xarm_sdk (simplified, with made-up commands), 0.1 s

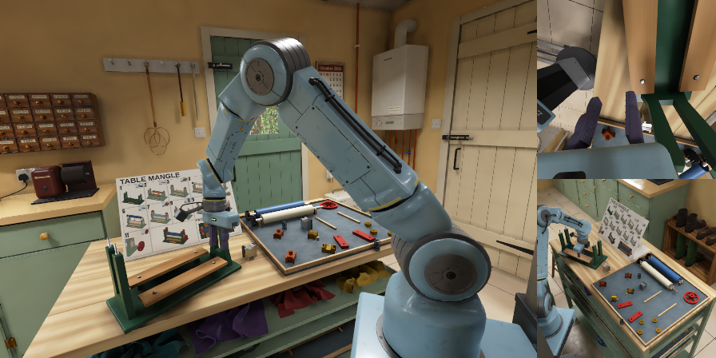R 553 -47 986, 1 16 -99, 97 -23 -3, 36. Base. Camera 144 460 1291, 41 -89 -21, -91 -41 -6
arm.set_servo_cartesian([553.4, -47.3, 986.5, -178.5, -9.3, 76.2])
arm.set_gripper_position(426)
base.move(0.0, 0.0, 0.0)

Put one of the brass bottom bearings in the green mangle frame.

arm.set_servo_cartesian([517.5, -62.5, 985.3, -177.7, -12.3, 78.1])
